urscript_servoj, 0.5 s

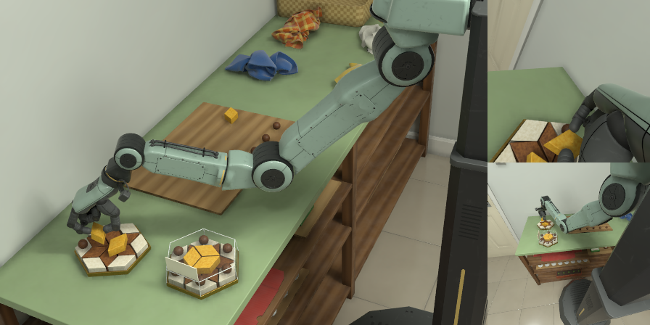R joints -25 41 67 0 -72 -1, 756 337 859, 0 -1 -100, 90 43 0, 16, tips 23 31 128, 24 80 130, 8 53 78, -13 50 69. Torso joints 582. Base. Camera -228 1336 1996, 39 -72 -58, -90 -42 -8
servoj([-0.4361, 0.7214, 1.1731, 0.0015, -1.2520, -0.0090])
rq_move(219)
set_thumb([0.023, 0.031, 0.128])
set_index([0.024, 0.080, 0.130])
set_middle([0.008, 0.053, 0.078])
set_ring([-0.013, 0.050, 0.069])
set_torso([0.582])
set_base([0.000, 0.000, 0.0000])

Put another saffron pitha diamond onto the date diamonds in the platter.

servoj([-0.4423, 0.7227, 1.1639, 0.0091, -1.2409, -0.0093])
rq_move(228)
set_thumb([0.023, 0.033, 0.127])
set_index([0.024, 0.077, 0.129])
set_base([0.000, 0.000, -0.0003])
